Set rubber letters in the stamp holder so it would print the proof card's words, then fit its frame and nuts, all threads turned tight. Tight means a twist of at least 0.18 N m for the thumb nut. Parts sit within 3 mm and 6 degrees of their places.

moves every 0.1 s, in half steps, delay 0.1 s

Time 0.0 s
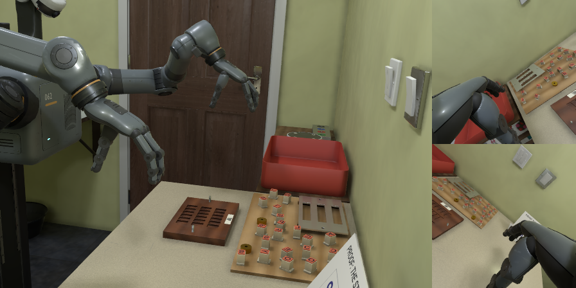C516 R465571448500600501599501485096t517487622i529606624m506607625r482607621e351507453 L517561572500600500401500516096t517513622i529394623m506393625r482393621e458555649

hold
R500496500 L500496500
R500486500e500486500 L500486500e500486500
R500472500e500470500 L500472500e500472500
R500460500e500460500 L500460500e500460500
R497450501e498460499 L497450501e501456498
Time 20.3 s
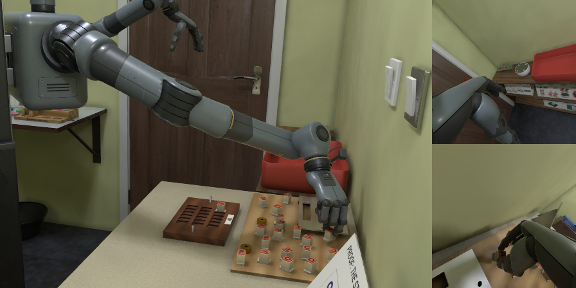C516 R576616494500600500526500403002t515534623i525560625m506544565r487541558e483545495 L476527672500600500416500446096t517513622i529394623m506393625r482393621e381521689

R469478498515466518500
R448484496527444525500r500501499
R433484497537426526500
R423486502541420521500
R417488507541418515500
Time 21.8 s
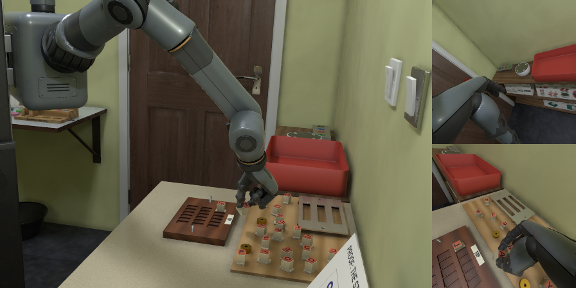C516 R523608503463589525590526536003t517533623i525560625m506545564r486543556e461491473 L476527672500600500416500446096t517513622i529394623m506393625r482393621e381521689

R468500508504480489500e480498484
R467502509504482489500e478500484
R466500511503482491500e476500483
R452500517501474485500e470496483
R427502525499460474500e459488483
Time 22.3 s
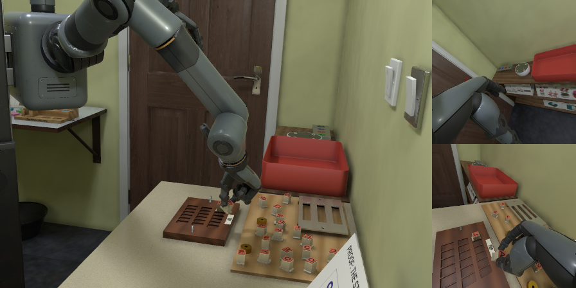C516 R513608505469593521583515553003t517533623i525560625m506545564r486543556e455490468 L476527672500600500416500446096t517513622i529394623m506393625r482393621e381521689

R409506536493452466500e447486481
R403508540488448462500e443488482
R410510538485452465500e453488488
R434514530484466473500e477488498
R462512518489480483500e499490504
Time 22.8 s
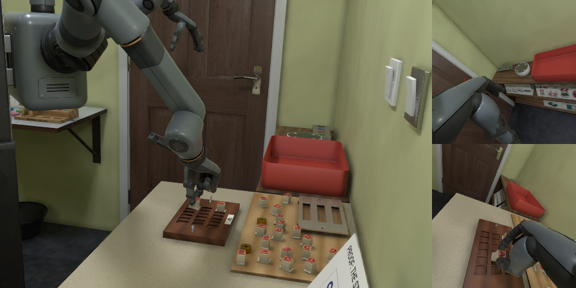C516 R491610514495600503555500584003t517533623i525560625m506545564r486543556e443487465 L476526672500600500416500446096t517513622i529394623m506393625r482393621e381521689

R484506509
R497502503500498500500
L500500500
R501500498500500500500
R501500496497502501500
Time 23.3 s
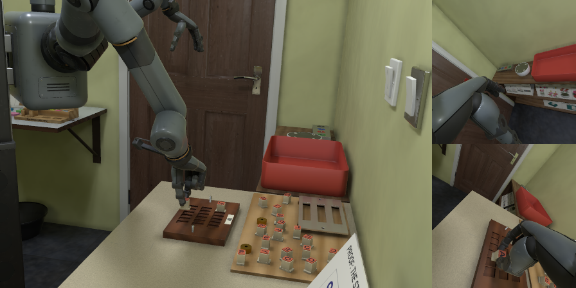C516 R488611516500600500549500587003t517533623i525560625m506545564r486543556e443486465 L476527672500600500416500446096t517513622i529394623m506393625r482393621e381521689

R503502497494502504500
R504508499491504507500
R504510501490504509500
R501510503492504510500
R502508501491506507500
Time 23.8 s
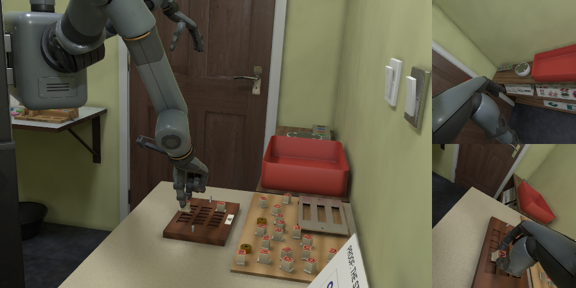C516 R488613515494600494552508585003t517533623i525560625m506545564r486543556e453482473 L476527672500600500416500446096t517513622i529394623m506393625r482393621e381521689

R501510503492504506500
R499518504
R499520502499500502500
R500516500
R500510500
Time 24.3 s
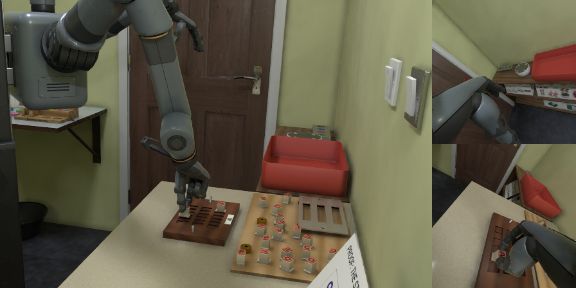C516 R488617515489599490553514583003t517533623i525560625m506545564r486543556e460483478 L476527672500600500416500446096t517513622i529394623m506393625r482393621e381521689

R503504503501500498500
R504500499503500497500
R502500494507500492500e480512474
R498504493511500487500
R495506496514500486500
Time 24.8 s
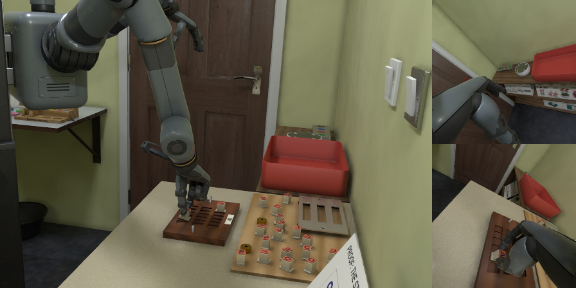C516 R489618515494600494554509584003t517533623i525560624m506545564r486543556e457485473 L476527672500600500416500446096t517513622i529394623m506393625r482393621e381521689

R494506498512500489500
R494506498506500494500
R496504499
hold
hold
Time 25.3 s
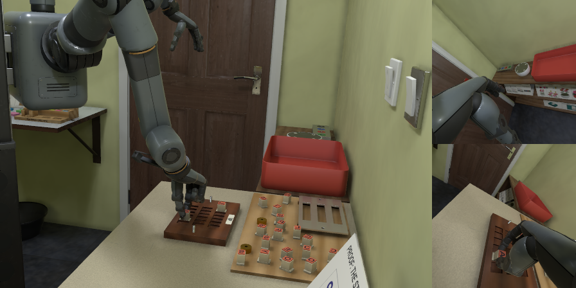C516 R488619515500600501554499584003t517533623i525560624m506545564r486543556e455487470 L476527672500600500416500446096t517513622i529394623m506393625r482393621e381521689

hold
Rt503513496i499488496
Rt501505499i499495499
Rt500499500i500501500
hold
Rt500498500i500502500
Rt500498500i500502500
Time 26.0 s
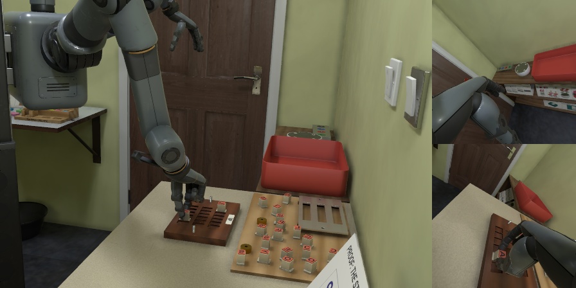C516 R488619515500600501554499584006t516531624i525562625m506545564r486543556e456487470 L476527672500600500416500446096t517513622i529394623m506393625r482393621e381521689

hold
Rt500498500m500500501r500500501
Ri500501500m500499505r500499505
Rm500500506r500497506
Ri500501500m500500506r500498507
Rm500500506r500499505
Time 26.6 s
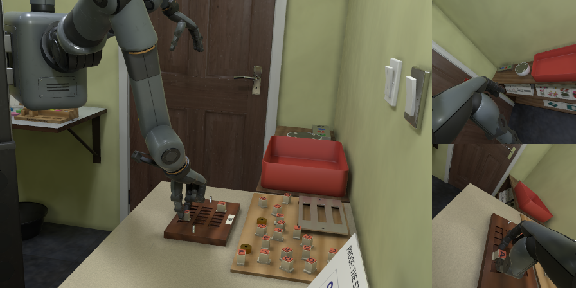C516 R488619515500600501554499584009t516528624i525564625m506544569r487540561e456488470 L476527672500600500416500446096t517513622i529394623m506393625r482393621e381521689

Rm500500505r500500504
hold
R500498500
R500490500m500500501
R500482500
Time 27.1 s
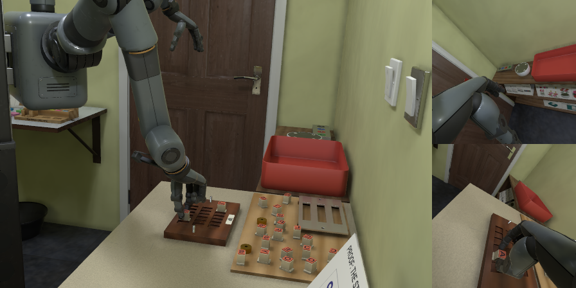C516 R488619515500600501554499584009t516528624i525564625m506544574r487540566e455487471 L476527672500600500416500446096t517513622i529394623m506393625r482393621e381521689

R500474500
R501470498502500501500
R513474481504508508500
R528482463504518514500t500498500i500502500e497486509
R546488442505528521500t500496500i500504500e511490517
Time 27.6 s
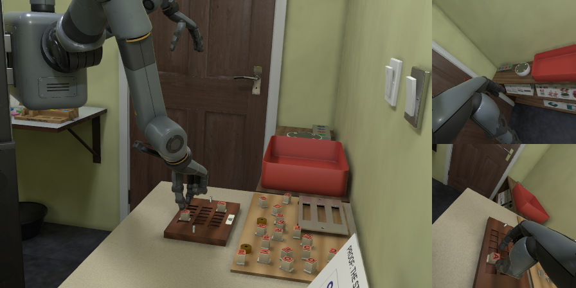C516 R490612512496600502558500582009t516528624i525564625m506544575r487540566e452481473 L476527672500600500416500446096t517513622i529394623m506393625r482393621e381521689

R556490426506536525500e519496517
R561490424503542527500e522502514
R566490422500548525500t501499500i500501500
R569492420496554522500
R569494425491556518500
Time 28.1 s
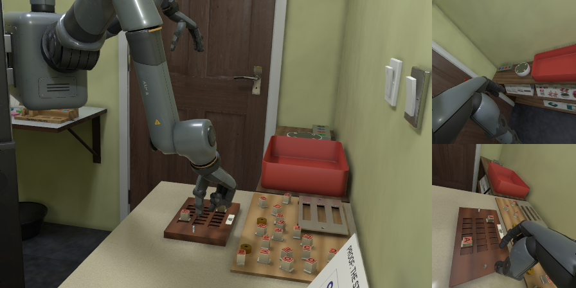C516 R506609492475596509582516555015t517525624i525568625m506544575r487540566e458482477 L476527672500600500416500446096t517513622i529394623m506393625r482393621e381521689

R569496431487558512500
R569498437484564509500
R567498443480568503500
R566500447477570498500
R564500453475574493500
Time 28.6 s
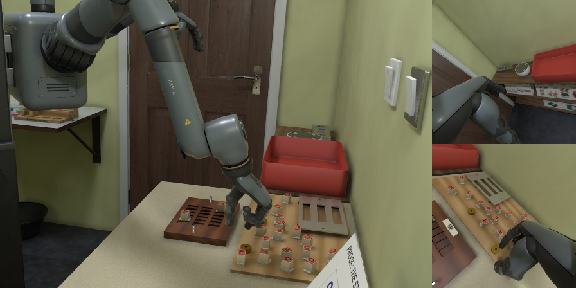C516 R524609474472595511596528497015t517525624i525568625m506544575r487540566e463484480 L476527672500600500416500446096t517513622i529394623m506393625r482393621e381521689

R563502459474580489500
R558506468476578483500e495548460
R551510476480574480500
R543510479482566479500
R531512484488552481500
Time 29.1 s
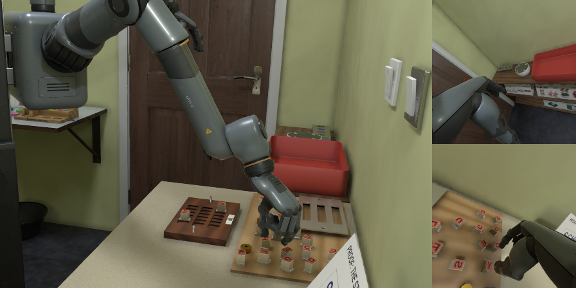C516 R541611464491600504572509431015t517525624i525569625m506544575r487540566e461501468 L476527672500600500416500446096t517513622i529394623m506393625r482393621e381521689

R520512492492534487500
R508508501496516492500
R501502504
R499498504500500500500
hold
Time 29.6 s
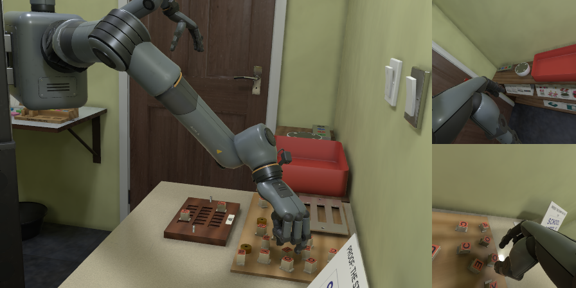C516 R544613462500600500555500417015t517525624i525569625m506544575r487540566e458512463 L476527672500600500416500446096t517513622i529394623m506393625r482393621e381521689

hold
R500514500
R501526498500498500500
R501532498
R500532500
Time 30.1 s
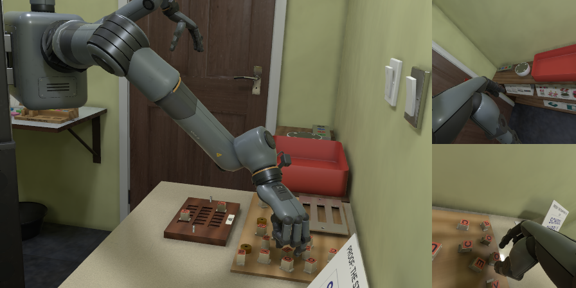C516 R545616462500600500556500417015t517525624i525569625m506544575r487540566e458518462 L476527672500600500416500446096t517513622i529394623m506393625r482393621e381521689

R498526499
R498516499t500503500i500497500
Rt500505500i500495500
hold
Rt500504500i500495500
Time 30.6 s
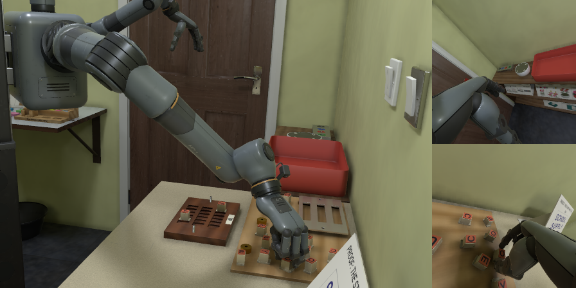C516 R544621462500600500556500417010t517528624i525565625m506544575r487540566e457523462 L476527672500600500416500446096t517513622i529394623m506393625r482393621e381521689

Rt500504500i500495500
Rt500501500i500497500
Rt500505498i499495498m500500499
Rt501511497i499489496m500500497r500500497
Rt502516495i499486494
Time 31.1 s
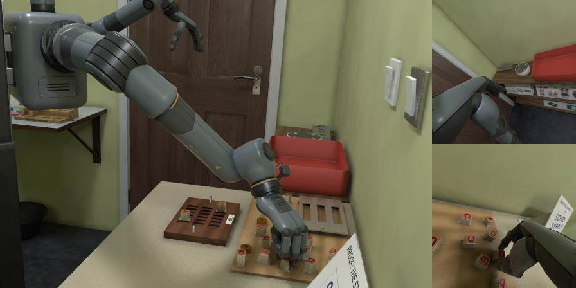C516 R544621462500600500556500417006t516530623i525561625m506544574r487540566e457523462 L476527672500600500416500446096t517513622i529394623m506393625r482393621e381521689

Rm500500497r500500497
Ri499486495m500500497r500500497
Rm500500497r500500497
Rm500500497r500500497
Ri499485495m500500497r500500497
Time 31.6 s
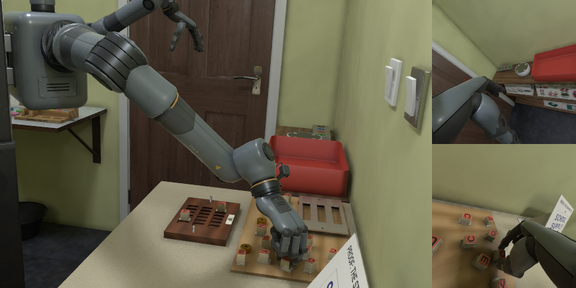C516 R544621462500600500556500417005t516532623i525561625m506544569r487540561e457523462 L476527672500600500416500446096t517513622i529394623m506393625r482393621e381521689

hold
R500492500m500500497r500501498
R500480500
R500466500
R497458503498500499500t504515496m500501498r500501499
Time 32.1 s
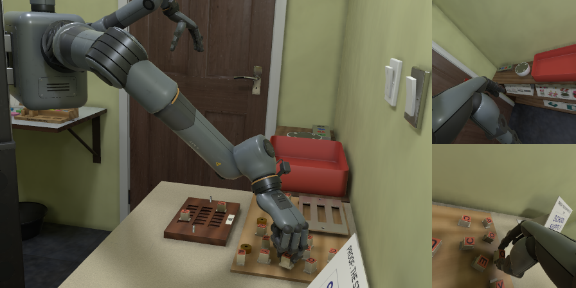C516 R545617462500600500556500417005t516531623i525561625m506544565r487541558e457518462 L476527672500600500416500446096t517513622i529394623m506393625r482393621e381521689

R488466521496498501500
R478478543492496504500
R464484570488494504500
R452486593484490503500
R446488600486488504500
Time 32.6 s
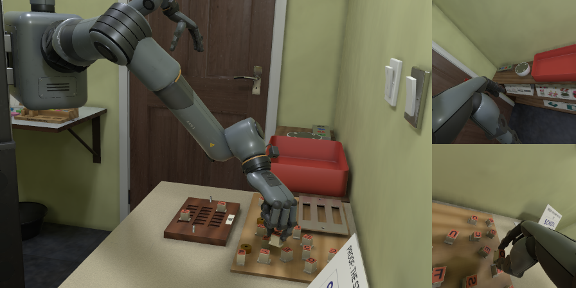C516 R537610476498600491560494420005t516531623i525561625m506545564r487542557e459509464 L476527672500600500416500446096t517513622i529394623m506393625r482393621e381521689

R445490601492486506500
R444494599496482505500
R446498598501480504500
R446500598506476502500
R446502598510474501500
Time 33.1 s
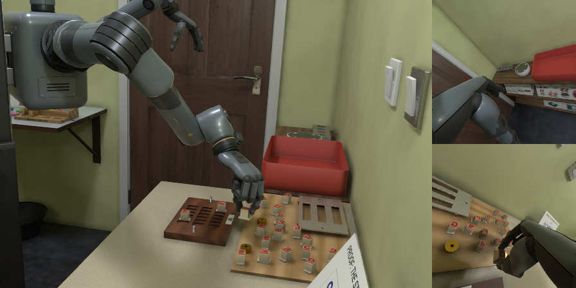C516 R521609504498599488574493433005t516531623i525561625m506545564r487542557e459515463 L476527672500600500416500446096t517513622i529394623m506393625r482393621e381521689

R446506593515472501500e498518499
R450508586515472499500e497520497
R462510565513478498500e496520494
R476510543511486500500e498516495
R488508521506494500500
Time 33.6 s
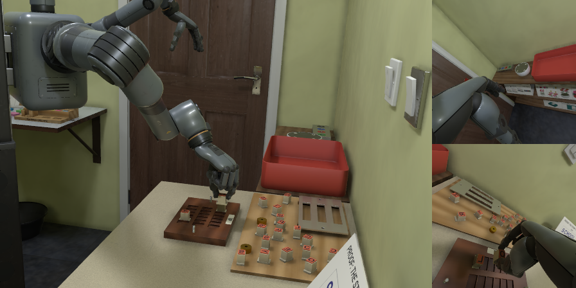C516 R510610524500600499586499450005t516531623i525561625m506545564r487542557e458521462 L476526672500600500416500446096t517513622i529394623m506393625r482393621e381521689

hold
hold
hold
R504514495518504504500
R507528492529508508500t505515495r500501499
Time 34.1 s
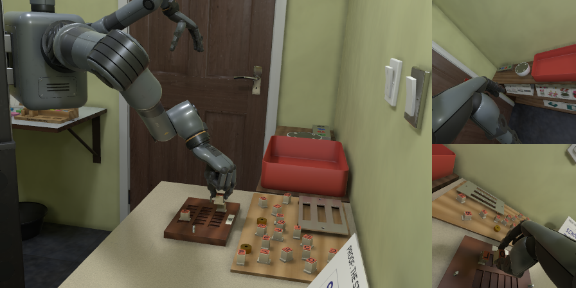C516 R510612525499600505586504449005t516531623i525561625m506545564r487542557e457520462 L476527672500600500416500446096t517513622i529394623m506393625r482393621e381521689

R505530493521508505500
R503524499
R500518500502500501500
R500510500
R501504498498500499500
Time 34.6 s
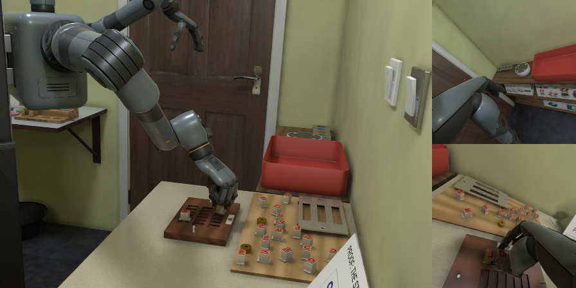C516 R510618525496599515584511447005t517531623i525561625m506545564r486543556e456522461 L476527672500600500416500446096t517513622i529394623m506393625r482393621e381521689

R501502496494500498500
R500502500485500495500
R498504506477500492500
R497506509481500493500
R497506508491500497500
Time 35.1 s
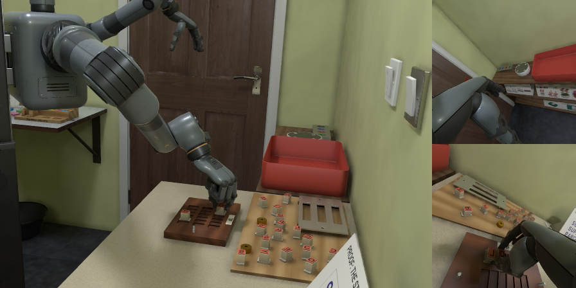C516 R510619525501600502585500447005t517531623i525561625m506545564r486543556e456532462 L476527672500600500416500446096t517513622i529394623m506393625r482393621e381521689

R499502504496500499500
hold
R500500500
hold
Rt502511497i499488496
